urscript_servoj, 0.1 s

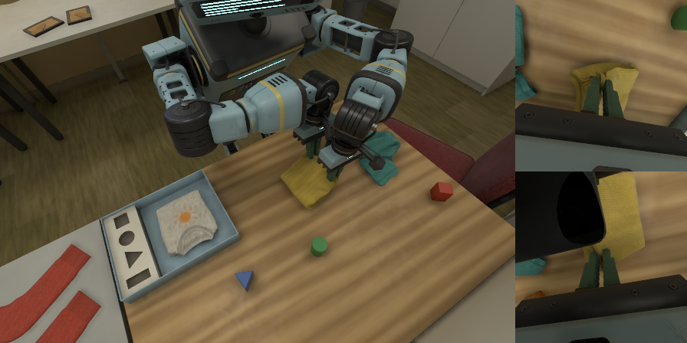R joints 141 14 -95 104 95 -89 90, 476 -9 850, 15 -7 -99, -2 -100 7, 8. L joints 134 9 -90 75 98 -90 -113, 569 -11 850, 0 -6 -100, 0 -100 6, 8. Torso joints 255. Base. Camera 813 -358 1456, -51 24 -83, 52 85 -6
servoj([2.4607, 0.2363, -1.6544, 1.8120, 1.6542, -1.5599, 1.5787]) # right
rq_move(237) # right
servoj([2.3355, 0.1487, -1.5624, 1.3071, 1.7142, -1.5749, -1.9775]) # left
rq_move(237) # left
set_torso([0.255])
set_base([0.000, 0.000, 0.0000])

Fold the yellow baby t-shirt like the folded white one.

servoj([2.4553, 0.2289, -1.6579, 1.8063, 1.6489, -1.5569, 1.5804]) # right
rq_move(239) # right
servoj([2.3301, 0.1552, -1.5641, 1.3130, 1.7099, -1.5712, -1.9786]) # left
rq_move(244) # left
